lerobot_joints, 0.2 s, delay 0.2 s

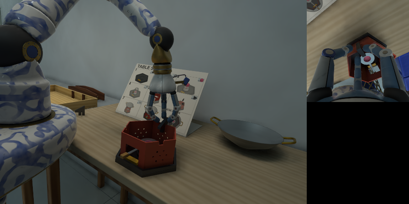R joints -4 38 -66 122 52 44 71, 319 -316 115, 5 -12 -99, -97 -26 -2, 30, tips 0 -23 147, 20 12 147, -20 11 146. Torso joints 535. Base. Camera -244 -469 312, 92 32 -24, 35 -93 10
{"j1.pos": -4.0, "j2.pos": 38.1, "j3.pos": -65.9, "j4.pos": 122.5, "j5.pos": 51.5, "j6.pos": 43.5, "j7.pos": 71.3, "grip.pos": 21, "thumb_x.pos": 0.0, "thumb_y.pos": -22.8, "thumb_z.pos": 146.6, "index_x.pos": 20.3, "index_y.pos": 11.6, "index_z.pos": 146.6, "middle_x.pos": -19.9, "middle_y.pos": 11.0, "middle_z.pos": 146.2, "t1.pos": 534.9, "forward.pos": 0.0, "left.pos": 0.0, "turn_left.pos": 0.0}

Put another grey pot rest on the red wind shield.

{"j1.pos": -20.5, "j2.pos": 32.3, "j3.pos": -76.2, "j4.pos": 124.0, "j5.pos": 44.2, "j6.pos": 47.5, "j7.pos": 80.4, "grip.pos": 29, "thumb_x.pos": 0.0, "thumb_y.pos": -28.7, "thumb_z.pos": 146.5, "index_x.pos": 25.4, "index_y.pos": 14.6, "index_z.pos": 146.7, "middle_x.pos": -24.7, "middle_y.pos": 13.9, "middle_z.pos": 146.1, "t1.pos": 535.0, "forward.pos": 0.2, "left.pos": -0.2, "turn_left.pos": 0.0}
